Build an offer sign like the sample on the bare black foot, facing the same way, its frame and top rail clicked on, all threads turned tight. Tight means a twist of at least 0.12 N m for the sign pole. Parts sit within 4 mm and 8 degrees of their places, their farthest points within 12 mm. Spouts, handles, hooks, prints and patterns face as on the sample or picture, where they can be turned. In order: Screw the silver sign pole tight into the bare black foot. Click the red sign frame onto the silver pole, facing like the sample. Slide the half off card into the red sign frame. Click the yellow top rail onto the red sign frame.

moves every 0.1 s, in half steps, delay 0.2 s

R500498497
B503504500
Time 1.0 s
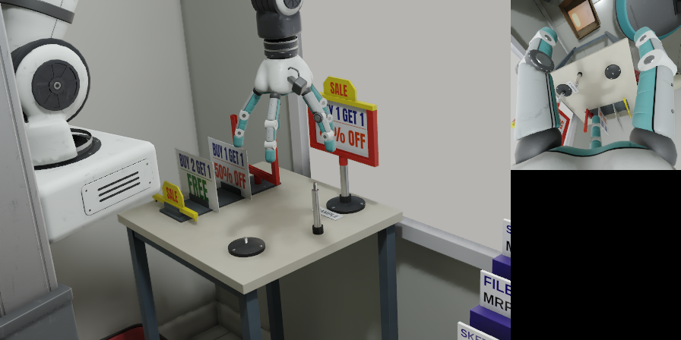C521 R502612586500600500423500564158t500410647i585472647m553573647r447573647l415472647e447479537

B511515500
B519528500
B524535500
B523532500
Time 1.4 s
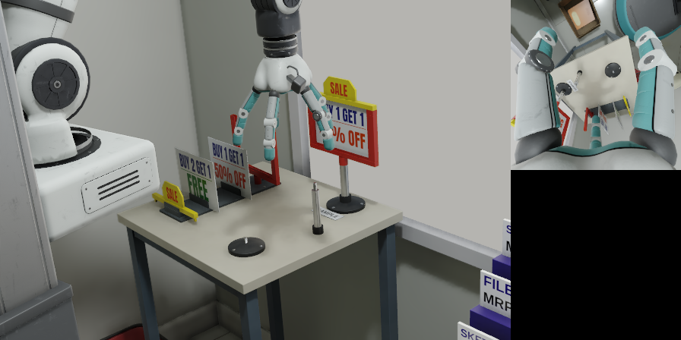C521 R501612589500600500423500564158t500410647i585472647m553573647r447573647l415472647e446479540

B515521500
hold
hold
hold
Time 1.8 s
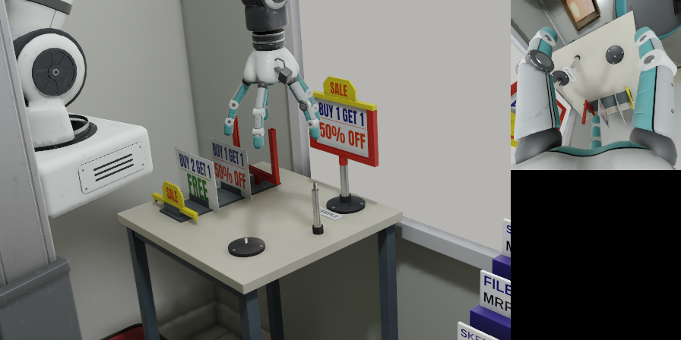C521 R497613605500600499423501564158t500410647i585472647m553573647r447573647l415472647e442479555

hold
hold
hold
hold
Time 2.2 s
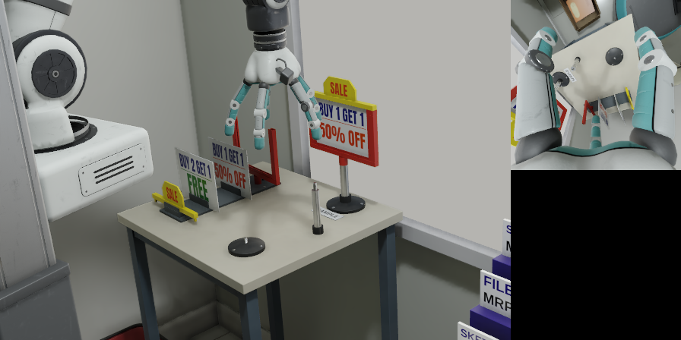C521 R497612603500600500423500564158t500410647i585472647m553573647r447573647l415472647e442479555

hold
hold
R503500500t500501500i499500500m499499500r501499500l501500500
R504504501500498500500t500504500i496501500m497496500r503496500l504501500
R505506504t500508500i493503500m496494500r504494500l507502500
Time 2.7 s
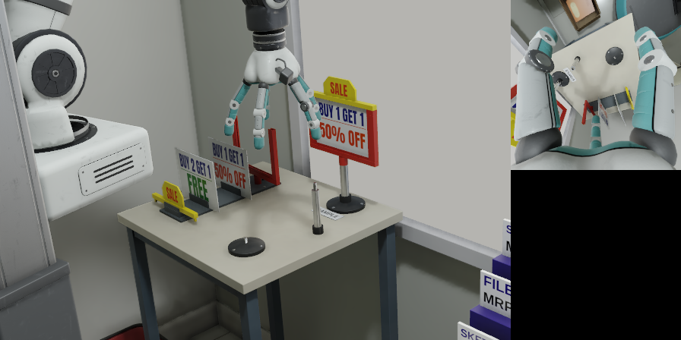C521 R497612603500600500423500564158t500410647i585472647m553573647r447573647l415472647e442479555

R505506504500498500500t500510500i491503500m494492500r506492500l509503500
R508508503500496500500t500510500i490504500m494492500r506492500l510504500
R511510506500496500500t500508500i490503500m494491500r506491500l510504500
R512512507500494500500t500506500i490503500m494491500r506491500l510503500
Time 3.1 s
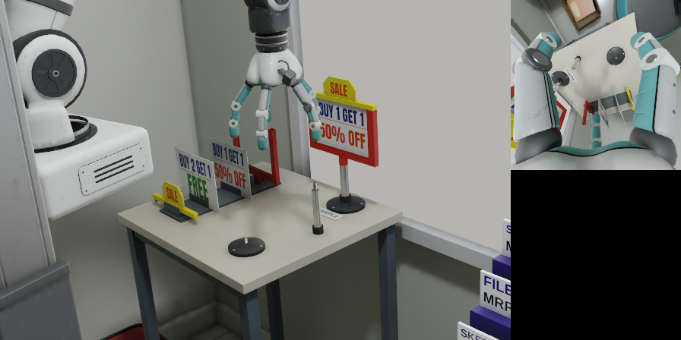C521 R498614605500600500422500563145t500419647i577475647m547565647r453565647l423475647e444480556

R513514510500492500500t500505500i490503500m494491500r506491500l510503500
R514514511501492498500t500506500i490503500m494491500r507491500l510503500
R514516511501492498500t500507500i490503500m493491500r507491500l510503500
R516518509500490500500t500508500i490503500m493491500r507491500l510503500
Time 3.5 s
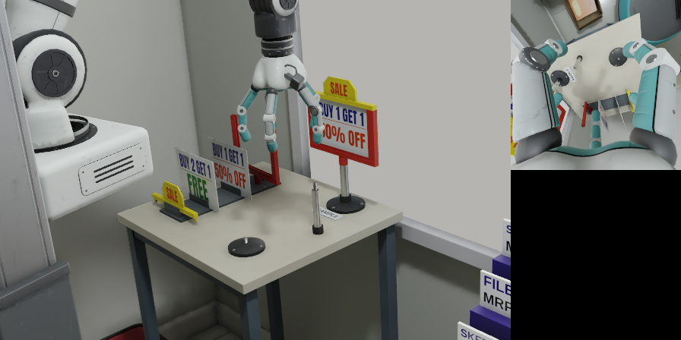C521 R501617607500600499419500559123t500428647i565479647m540555647r460555647l435479647e447483559

R517518510500490500500t500508500i489504500m493491500r507491500l511503500
R517518510500490500500t500508500i489504500m493491500r507491500l511504500
R516516512503490500500t500508500i489504500m493491500r507490500l511504500
R516516512503490500500t500509500i489503500m493490500r507490500l511504500
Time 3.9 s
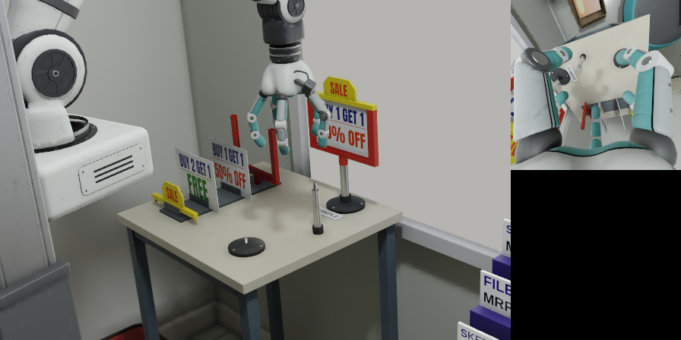C521 R504620609500600499416500554102t500436647i555482647m533546647r467546647l445482647e450485562

R514518511500490500500t500509500i489503500m493490500r507490500l511504500
R514520511500490500500t500510500i488504500m493490500r507490500l512504500
R514520511500490500500t500510500i488504500m493490500r507490500l512504500
R514520508500490500500t500511500i488504500m493490500r507490500l512504500
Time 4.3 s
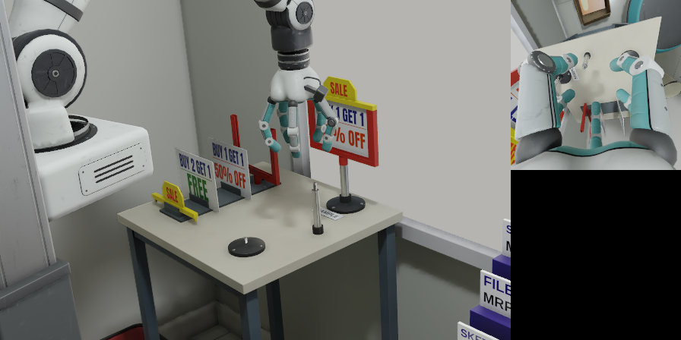C521 R508624612500600500412500547078t500446647i543486647m526535647r475535647l457486647e454489565

R514520508501490498500t500512499i488504499m493490499r507491499l512504499
R512522507501490498500t500512499i494502499m496495499r504495499l506502499
R510522507500492500500t500512500i494502500m497496500r503496500l506502500
R508520506500494500500t500511500i497501500r501498500l503501500
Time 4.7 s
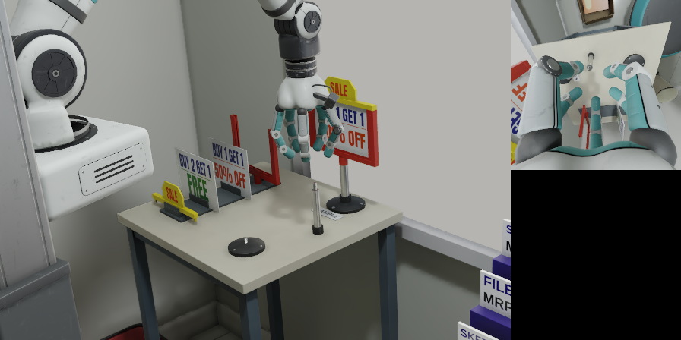C521 R511629614500600500409500540051t500459647i529490647m518524647r483524647l471491647e458493568

R505518504500494500500t500502499i494502498m496495498r503495498l506502498
R504516501t500511495i481506491m489484491r511484491l519506491
R503514500501496498500t500502500i500500501m500500499r500501500l500499500
R503512500i504499502m503504502r498504502l496499502
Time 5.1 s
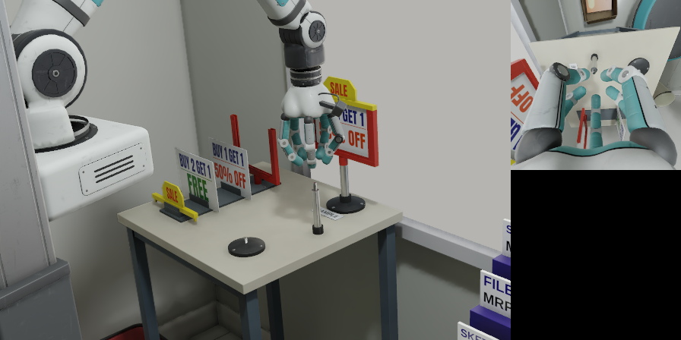C521 R513634616500600500406500535036t500472646i524492647m515520647r485520647l476493647e461497570

R500512500t500499502
R500508500t500501501r497504502
R500504497
R500502497
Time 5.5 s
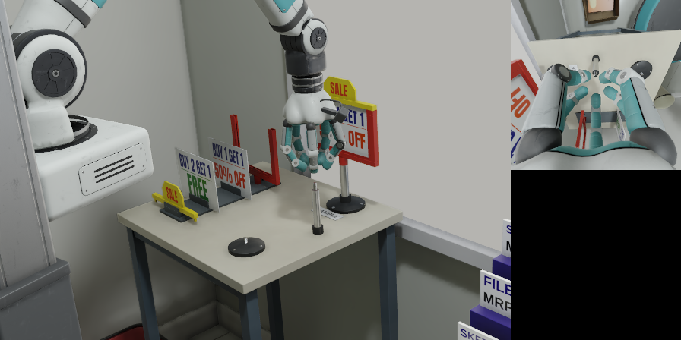C521 R513637616500600500406500534032t500474646i522493646m514519646r487519646l478493646e462498572

hold
hold
hold
hold
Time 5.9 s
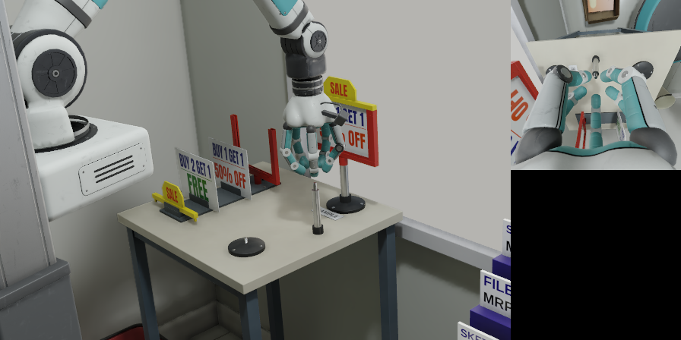C521 R513638616500600500406500534033t500476646i523493647m515520647r486520647l477493647e462499572

hold
R498496496
hold
R500496497
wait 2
R500516500
R500536500
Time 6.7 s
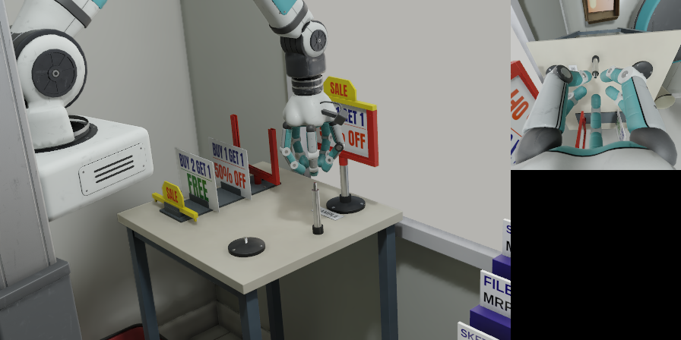C521 R513638616501600500406500534033t500476646i523493647m515520647r486520647l477493647e462499572

R500552500
R502556501t500501500i498500500m499499500r501499500l502500500
R500550500t500505500i495501500m497496500r503496500l505501500
R498538499502500501500
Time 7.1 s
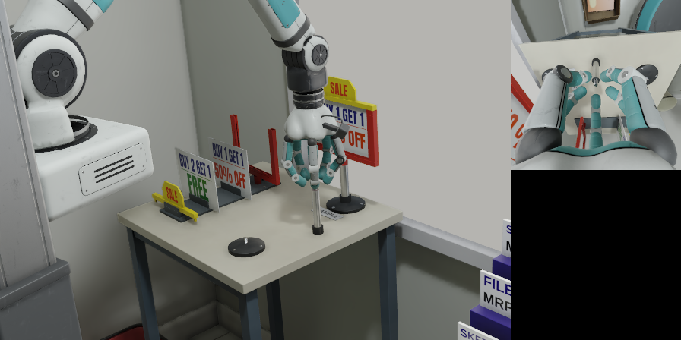C521 R513646617500600500406500534033t500476646i523493647m515520647r486520647l477493647e465503574

R500520497t500505500i495502500m497496500r503496500l505502500
R500506497500500500500t500505500i495502500m497496500r503496500l505502500
Rt500505500i495502500m497496500r503496500l505502500
Rt500505500i495502500m497496500r503496500l505502500
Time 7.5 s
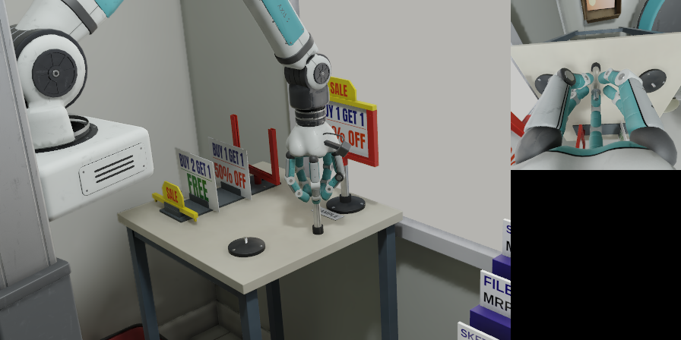C521 R514653617500600500406500534023t500481647i519494647m512516647r489516647l482494647e468508577

Rt500505500i494502500m496495500r503495500l505502500
Rt500505500i494502500m496495500r503495500l505502500
Rt500501500i496501500m496495500r501499500
Rt500505497i492503495m495493495r505493495l509502495
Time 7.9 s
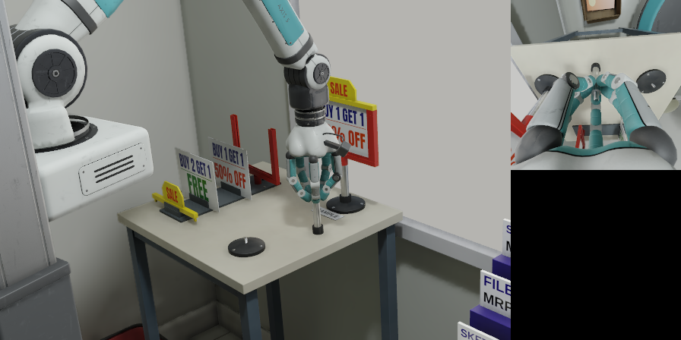C521 R513653617500600500406500534013t500486647i514496648m509512647r491512647l486496647e468508577

Rt500511493i484505489m491487489r510486489l516505489
Rt500516490i478507484m487482484r514482485l522507484
R501494498i479507485r513483486
R497478498500492500500t500514491m488483486
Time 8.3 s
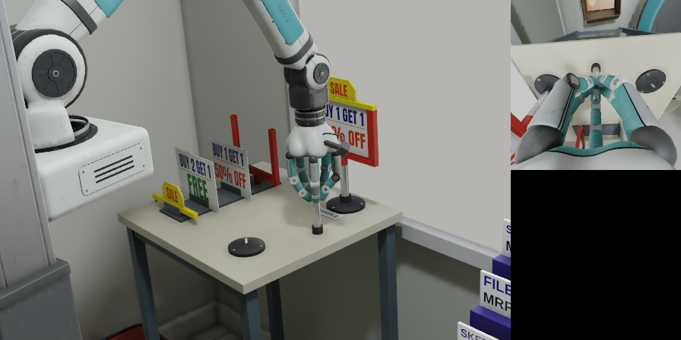C521 R513653617500600500406500534010t500487646i512496647m508511647r492511647l488496647e468508577

R491464496500482500500l520507486
R473466490500474500500
R455476484500468500500
R448482483500464500500
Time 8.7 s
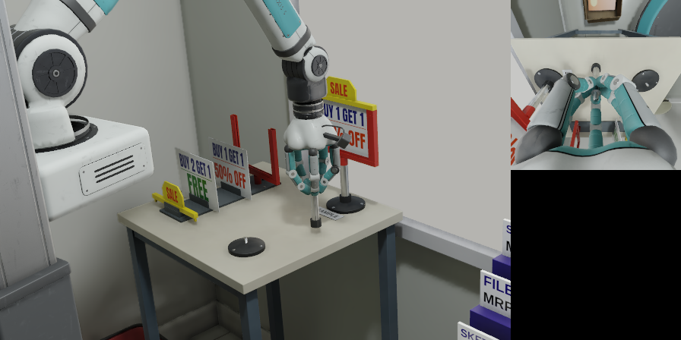C521 R512649616500600500403500526009t500488646i512496647m508510646r492510646l488496647e466506576

R449484482500464500500
R452488481502464501500
R455488484500464503500
R455488484499464502500
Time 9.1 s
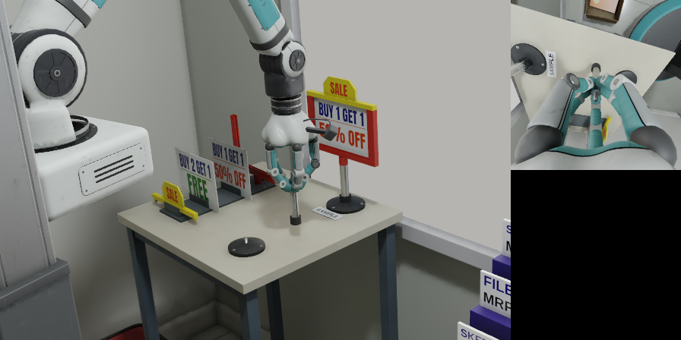C521 R501645613500600500400500500009t500488646i512496647m508510646r492510646l488496647e461499574

R455486484500464500500
R450486483500464500500
R449488482500464500500
R446492482502464501500
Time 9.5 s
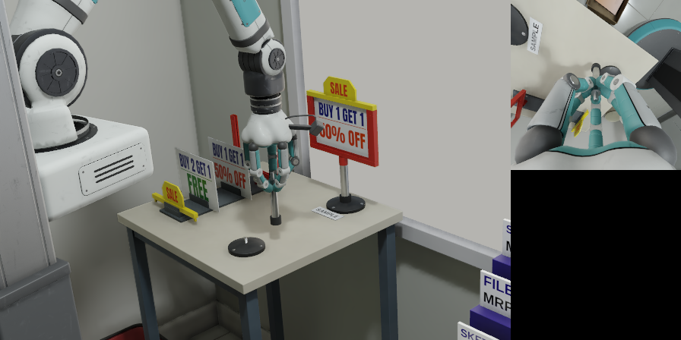C521 R492643610500600500404500473009t500488646i512496647m508510646r492510646l488496647e455494572

R444496481502466501500
R455508484500474500500
R470518487499484502500
R485516494499492502500
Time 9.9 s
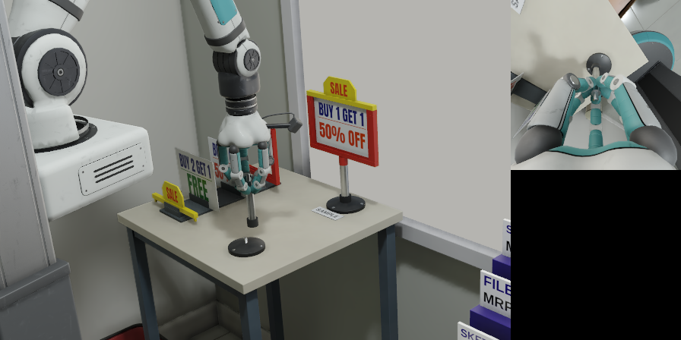C521 R480642606500600500414500449009t500488646i512496647m508510646r492510646l488496647e450489570

R495504496
hold
hold
hold
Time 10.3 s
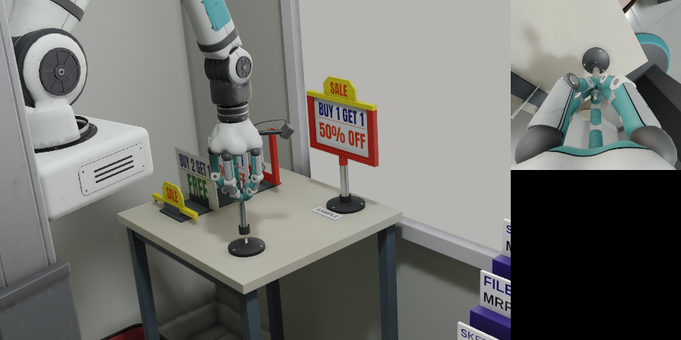C521 R477645605499600499417499445009t500488646i512496647m508510646r492510646l488496647e449490572

hold
Ri479505486m489483487
R501502498501500498500
R501506498
R500508497501500498500
R500510497
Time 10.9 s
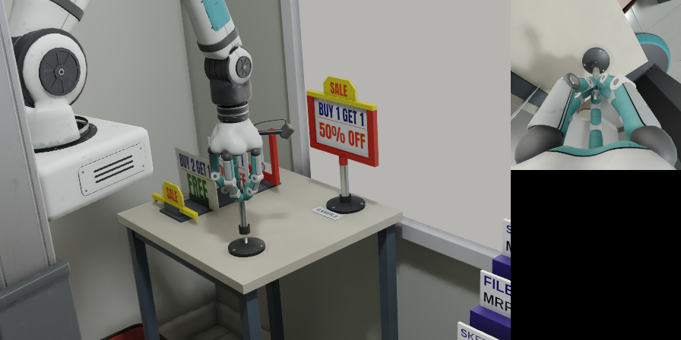C521 R477645605500600500417500445009t500488646i512496647m508510646r492510646l488496647e449490572

R500510497
R501510498
R501510498
R500510497
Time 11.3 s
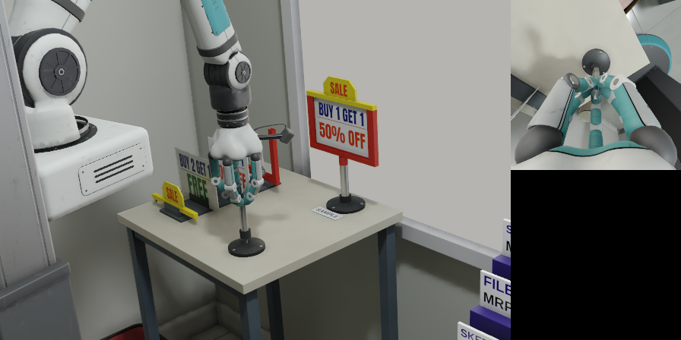C521 R477647605500600500417500445009t500488646i512496647m508510646r492510646l488496647e450491573

R500508497
hold
R501502498
hold
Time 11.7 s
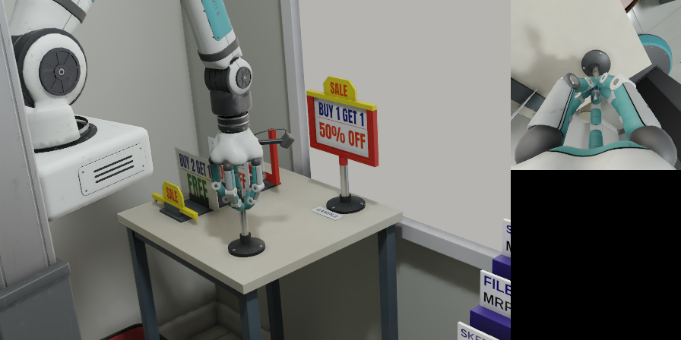C521 R477649605500600500417500445009t500488646i512496647m508510646r493510646l488496646e451493574

hold
R501502498502544501500
R501502498502588501500
R501502498500606500500r511483487l521506486
R500502500500608500500
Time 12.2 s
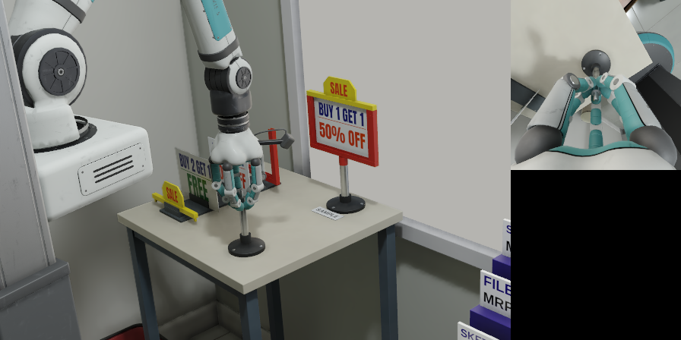C521 R477649605500600500411500455009t500488646i512496647m508510646r493511646l488497646e451493574

R500502500500608500500
R501502498501608498500
R501502498501608498500
R500502500502608501500
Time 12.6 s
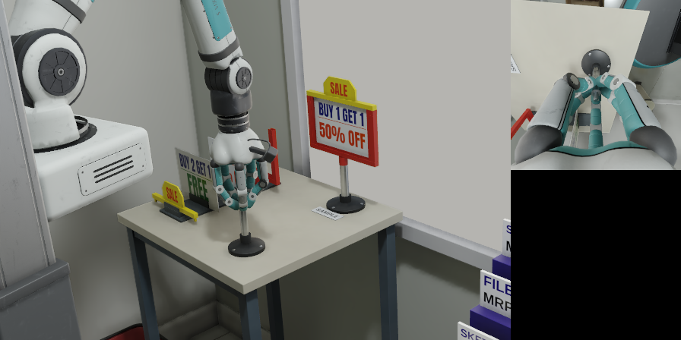C521 R477649605500600500405500530009t500488646i512496647m508510646r493510646l488496646e451493574

R500502500502608501500
R501502498500608500500
R501502498500608500500
R500502500502610501500
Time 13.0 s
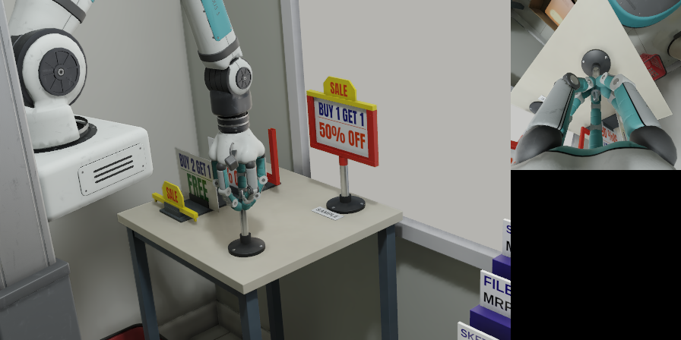C521 R477649605500600500454500589009t500488646i512496647m508510646r493510646l488496646e451493574

R501502498503610500500i479507485m488484487r510484488
R503502500501608498500
R502502501500608500500
R502502501502608501500
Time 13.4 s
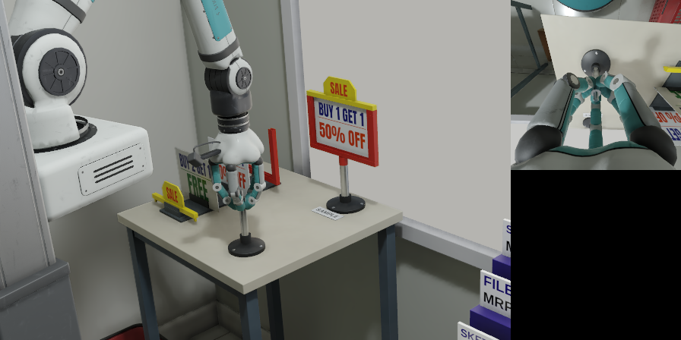C521 R477649605500600500531500595009t500488646i512496647m508510646r493510646l488496646e451493574

R503502500503608500500
R503502500501608498500
R502502501500608500500
R503502500502608501500
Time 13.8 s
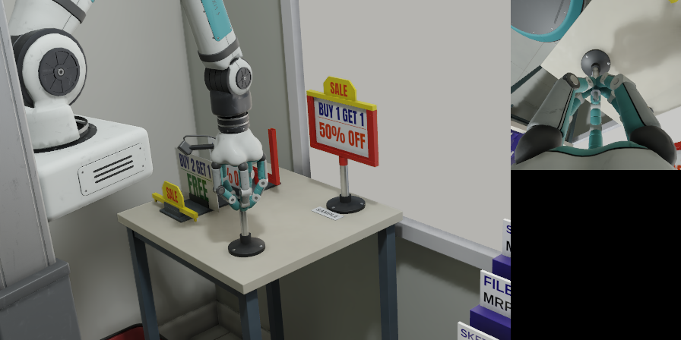C521 R477650605500600500589500545009t500488646i512496646m508510646r492510646l488496646e451493574

R503502500503608500500
R501502498501608498500
R501502498500608500500
R503502500502608501500
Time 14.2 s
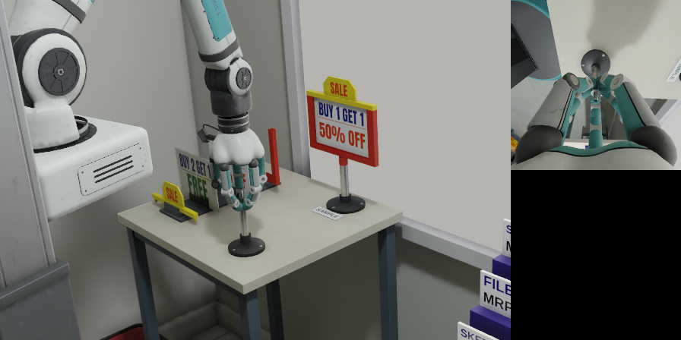C521 R477650605500600500595500469009t500488646i511496646m508510646r492510646l488496647e452493574

R501502498503610500500
R501502498501610498500
R501502498500608500500
R501502498500608500500
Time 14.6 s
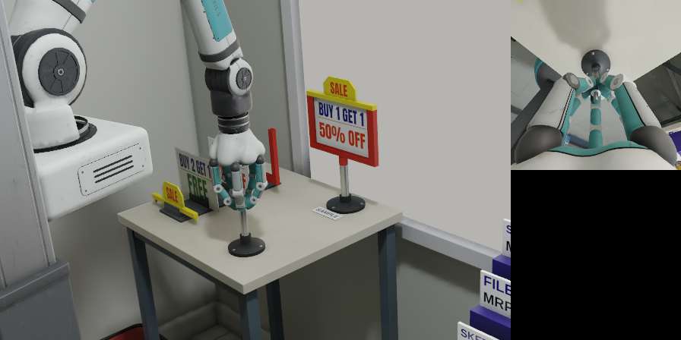C521 R477650605500600501545500411009t500488646i511496646m507510646r492510646l488496647e452493574

R501502498500608500500t500513493i480506487m489485489r511485489l520506486
R501502498500580500500t500506496i490503494m495492495r505492495l510503494
Rt500499500i499500500m500499500r500499500l500500501
R501502498501506498500i501500500m500501500r499500500l499500500
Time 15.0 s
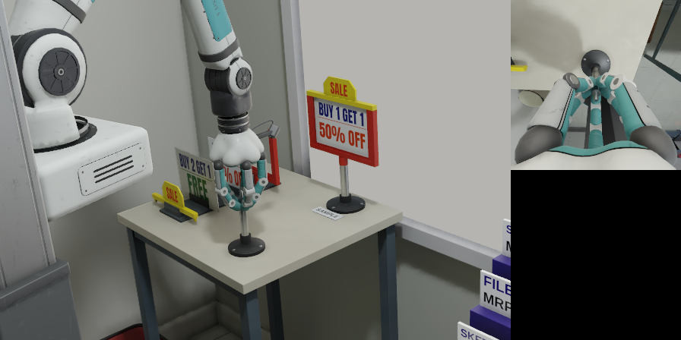C521 R477650605500600500469500405009t500488646i512496646m508510646r492510646l488496646e452493574

R501502498501496498500t500499500
R500502500500486500500i501500499m500500499r500500499l500500499
R500502500500474500500t500498499i501499499m501501499r499501499l499499499
R501502498500468500500t500495500i505498500m503504500r497504500l495498500
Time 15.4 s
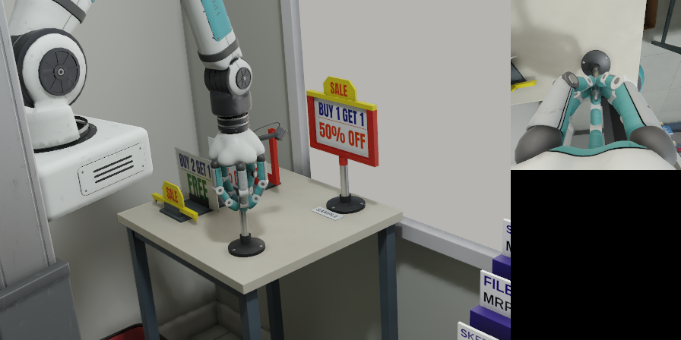C521 R477650605501600500456501410013t500486646i513496647m508512647r491512647l486496647e451493574

R500500497500464500500i506497500m504504500r497505500l494497500
R500500497500464500500i505498500r497505500l495498500
R500498497500464500500i502499500r499502500l498499500
R500498497500454500500m500501500
